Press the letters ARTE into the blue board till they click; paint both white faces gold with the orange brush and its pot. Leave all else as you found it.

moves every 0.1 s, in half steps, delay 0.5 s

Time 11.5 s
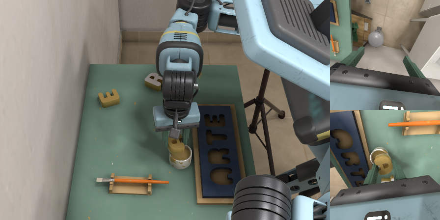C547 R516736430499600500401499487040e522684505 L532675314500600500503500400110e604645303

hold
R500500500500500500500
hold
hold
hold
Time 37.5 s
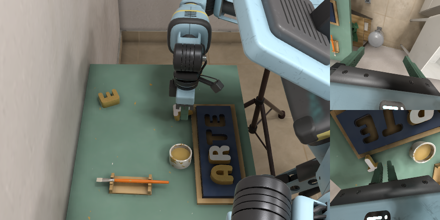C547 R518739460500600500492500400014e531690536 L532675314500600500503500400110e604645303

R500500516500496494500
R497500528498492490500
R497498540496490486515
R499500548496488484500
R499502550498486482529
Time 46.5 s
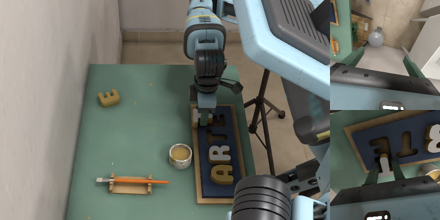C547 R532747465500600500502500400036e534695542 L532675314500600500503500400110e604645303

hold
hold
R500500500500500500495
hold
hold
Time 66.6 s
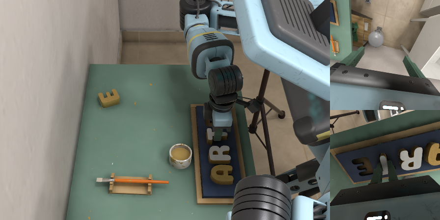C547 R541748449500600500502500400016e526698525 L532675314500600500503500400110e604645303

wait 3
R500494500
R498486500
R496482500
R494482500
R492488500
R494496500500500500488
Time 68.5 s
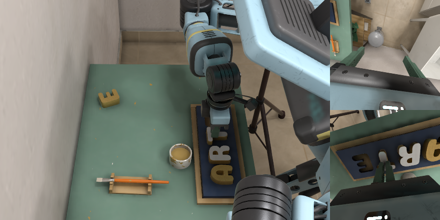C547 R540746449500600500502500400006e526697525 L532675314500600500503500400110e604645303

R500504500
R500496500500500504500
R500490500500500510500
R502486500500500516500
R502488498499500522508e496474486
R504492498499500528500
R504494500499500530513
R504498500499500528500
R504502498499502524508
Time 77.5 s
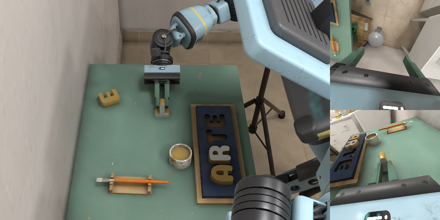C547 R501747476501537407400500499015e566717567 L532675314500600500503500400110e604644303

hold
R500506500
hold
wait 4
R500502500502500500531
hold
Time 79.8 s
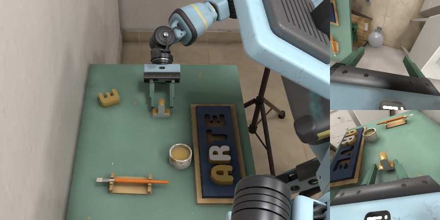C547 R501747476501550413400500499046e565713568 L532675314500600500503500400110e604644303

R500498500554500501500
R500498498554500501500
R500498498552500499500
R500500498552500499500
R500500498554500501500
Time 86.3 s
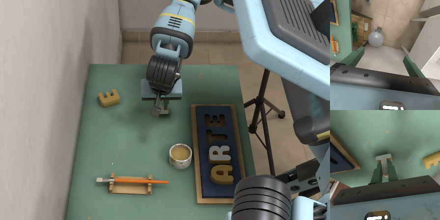C547 R501745477499596529400500496015e530673529 L532676314500600500503500400110e604645303

R502508510452500497500
R500508510452500497500
R500508510450500497500
R500508512450500499500
R500508510452502499500
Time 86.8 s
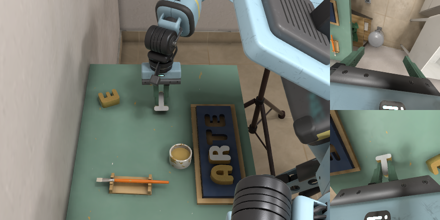C547 R501746479500599483400500496015e543681553 L532675314500600500503500400110e604645303

R500510510456502499500
R500510510462500499500
R500510508472500499500
R500510504482500500500
hold
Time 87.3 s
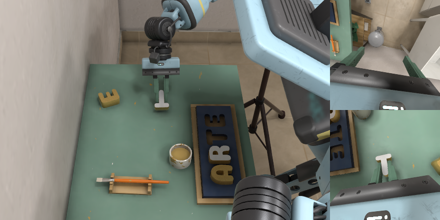C547 R501747482503580440400500496015e557693566 L532675314500600500503500400110e604645303

R502504498
hold
hold
hold
R500502500
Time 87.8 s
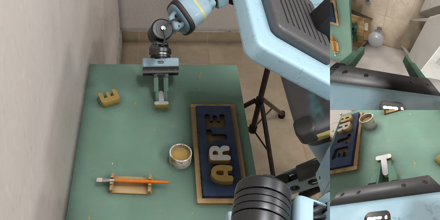C547 R501750485503558419400500497015e563702570 L532675314500600500503500400110e604645303

R500502500500500500529
hold
hold
hold
hold
R500498502504500500500
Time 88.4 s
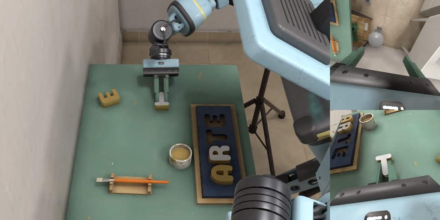C547 R501751485503558418400500497015e563702570 L532675314500600500503500400110e604645303

R500496502512500500500
R500492500524500501500e486470496
R500488500534500501500
R500484500542498501500
R500484500550498501500
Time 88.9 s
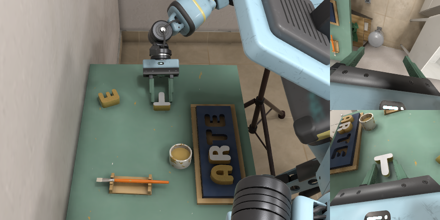C547 R501751485503558419400500497044e563702570 L532675314500600500503500400110e604645303

R498484502552500501500
R498486502552500501500
R498490502552500501500
R500492502550500503500e451454453
R500494502544500503500e457458451
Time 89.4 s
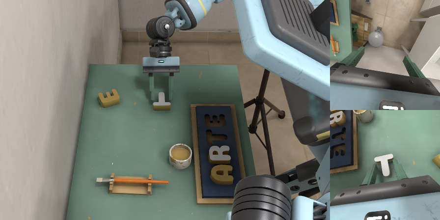C547 R501748485503576435400500496044e560695568 L532675314500600500503500400110e604645303

R500496502536500501500
R500498502526500501500
R500498500516500500500
R500500500
hold
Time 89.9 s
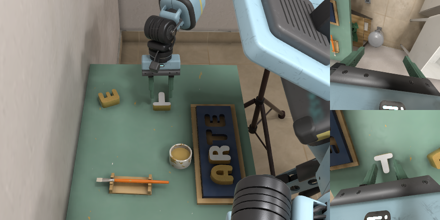C547 R501745485501598479400500496044e547683558 L532675314500600500503500400110e604645303

hold
hold
R500504500
R502508500
R502514500
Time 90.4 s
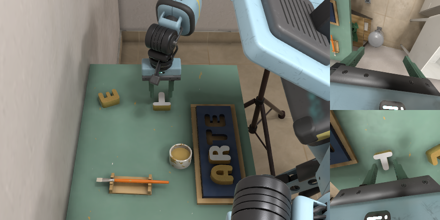C547 R501745486500600500400500497044e541678550 L532675314500600500503500400110e604645303

R502518500500500500488
R500520500
R500520500500500500486
R500516500
R500510500
hold
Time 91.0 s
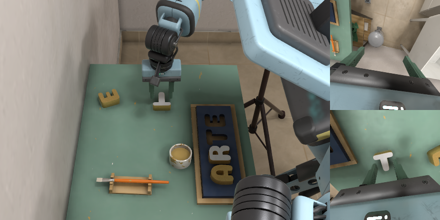C547 R501747486500600500400500497044e541680550 L532675314500600500503500400110e604645303

hold
R500500500500500500487
hold
hold
hold
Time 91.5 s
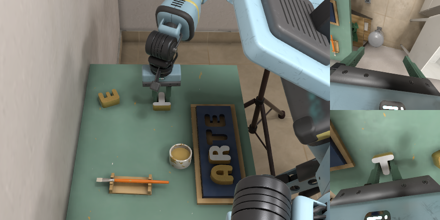C547 R501751486500600500400500497028e541681550 L532675314500600500503500400110e604645303

R500500500500500500497
hold
hold
hold
hold
hold
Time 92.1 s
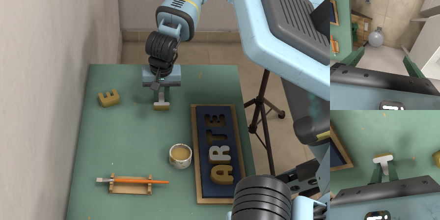C547 R501751486500600500400500497017e541681550 L532675314500600500503500400110e604645303

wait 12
R500498500
R500492500
R500482500500502500500
R506468494500508500500
R514458488500516500500
R523456479500528500500
R533458469500540500500
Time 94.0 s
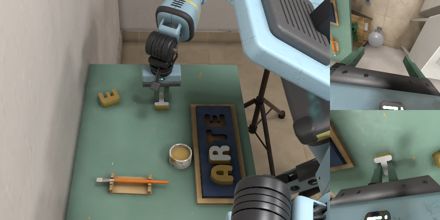C547 R501751486500600500400500497015e541681550 L532675314500600500503500400110e604645303

R541470461500550500500e494474484
R545480457500556500500e492476482
R549490455500558500500e489480476
R549498455500558500500e487482474
R547500457500558500500e487480472
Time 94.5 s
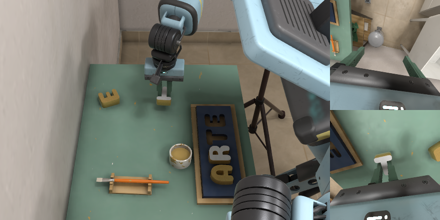C547 R505741482500600500401500514015e541676549 L532675314500600500503500400110e604645303

R547500457500558500500
R547500455500558500500
R547500455500558500500
R549502453500560500500
R551504453500558500500
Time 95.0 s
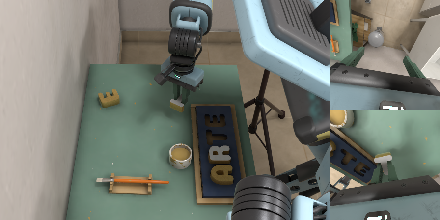C547 R517737471500600500418500558015e539671545 L532675314500600500503500400110e604645303

R549512455500552500500e483480448
R545518459500546500500
R535520469500536500500
R523520479500522500500
R510516488500510500500
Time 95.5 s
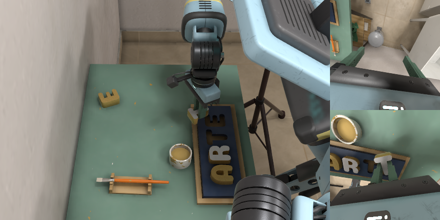C547 R530738459500600500461500592015e534666535 L532675314500600500503500400110e604645303

R504508496
hold
hold
hold
R500502500
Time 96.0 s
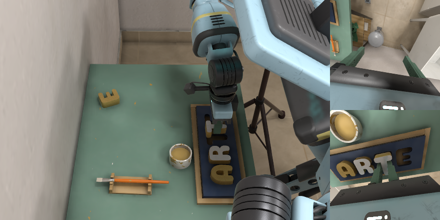C547 R541742450500600500497500600015e530664522 L532675314500600500503500400110e604645303

R500504500
R502508500
R502510500
R502512502
R502512502
R500512500
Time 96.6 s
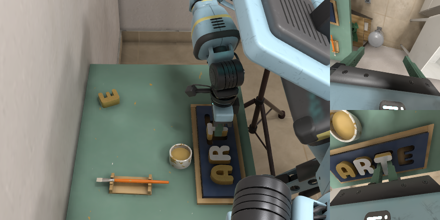C547 R541743449500600500498500600015e530664521 L532675314500600500503500400110e604645303

R500512500
R500510500
R500506500500500500512
hold
hold
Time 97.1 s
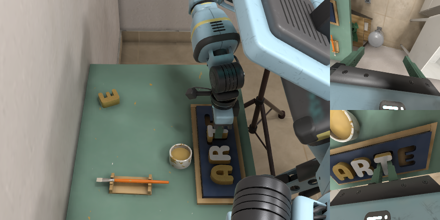C547 R542747449500600500498500600015e529666521 L532675314500600500503500400110e604645303

hold
hold
hold
hold
hold
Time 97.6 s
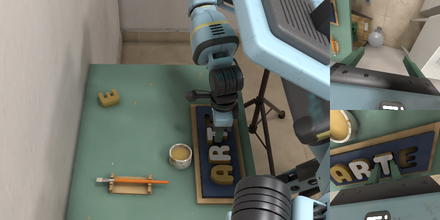C547 R542748449500600500498500600027e528667521 L532675314500600500503500400110e604645303

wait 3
R500494500
R500488500
R496482500
R492482500
R490488500
R492496500500500500490
R494504500
R496512500500500500482
R498514500
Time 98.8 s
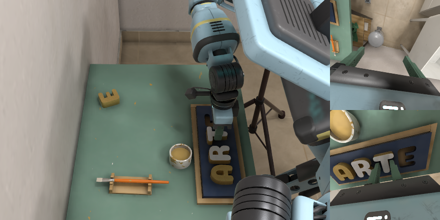C547 R541745449500600500498500600027e529666521 L532675314500600500503500400110e604645303

R500514500e498500496
R500512500
R500512500
hold
hold
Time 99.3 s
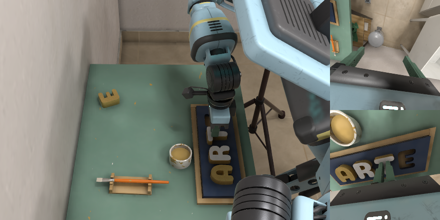C547 R539746449500600500498500600007e529667522 L532675314500600500503500400110e604645303

hold
R500506500
R496496502500494498500
R488482506500484500500
R478470511500472500503
R468468515500458500500
R459474521500446500506
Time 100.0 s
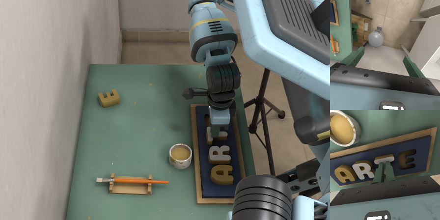C547 R540746449500600500498500600007e529666521 L532676314500600500503500400110e604645303

R455482523500440500500
R453490523500438500507
R453496523500438500500e506514520
R453500523500436500506e506512520
R453500523500436500500e504516516
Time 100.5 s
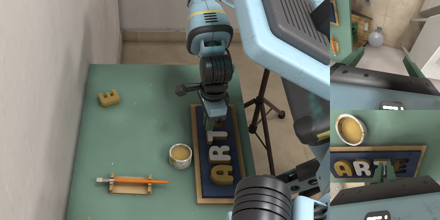C547 R534740452500600500472500596016e531665526 L532675314500600500503500400110e604645303

R453500523500436500507e504514516
R453500523500438500500
R451500523500438500507
R451502523500436500500
R453502525500436500507
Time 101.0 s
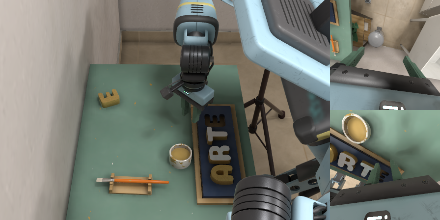C547 R521738458500600500423500564029e533669533 L532675314500600500503500400110e604645303

R453500523500436500500
R453500523500438500506e500510504
R453502523500438500500e500506502
R453500523500436500506e500506502
R453500523500436500500
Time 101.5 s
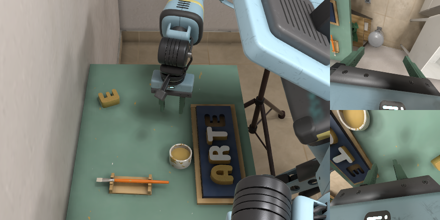C547 R508738465500600500400500510049e533674537 L532675314500600500503500400110e604645303

R453500523500436500505
R453500523500436500500
R453502523500438500500
R453502523500438500500
R455500523500438498500
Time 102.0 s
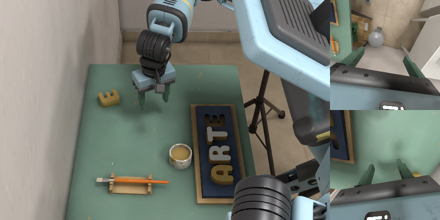C547 R495738471500600500412500452062e533677538 L532676314500600500503500400110e604645303

R453500523500436498500e494504488
R453500523498436500500e492500486
R451500523498438500500
R451500523500438500500
R449500525500440502500
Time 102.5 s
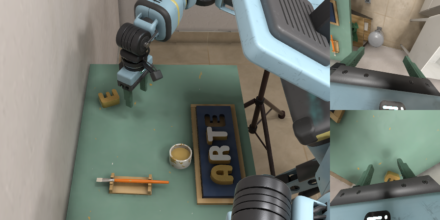C547 R482738477500600500455500411067e532680537 L532675314500600500503500400110e604645303

R453504523500446500500
R462508519500458500500
R472510513500472500500
R484508508500484502500
R494506504
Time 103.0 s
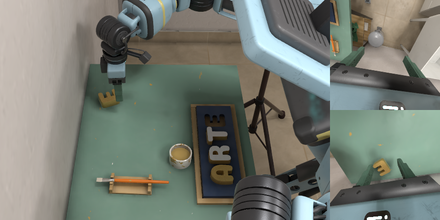C547 R467738484500600500517500402067e529682531 L532676314500600500503500400110e604645303

hold
hold
hold
R500506498
R500512498
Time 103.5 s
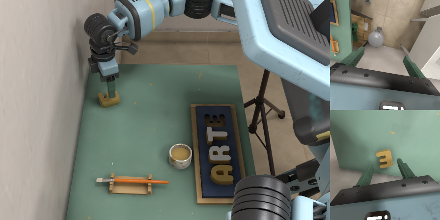C547 R460740488500600500540500409067e527685527 L532675314500600500503500400110e604645303

R500524498
R500532498500502500489
R500534498
R500532498500502500485
R502524500
R500514500
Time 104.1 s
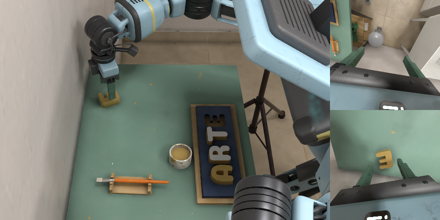C547 R460742488499600500540500408067e527685527 L532675314500600500503500400110e604645303

R500506500
hold
R500500500500500500475
hold
hold
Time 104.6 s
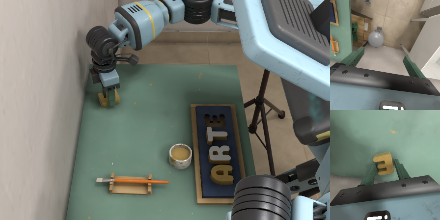C547 R460750487500600500539500408051e527689527 L532675314500600500503500400110e604645303

hold
hold
hold
hold
hold
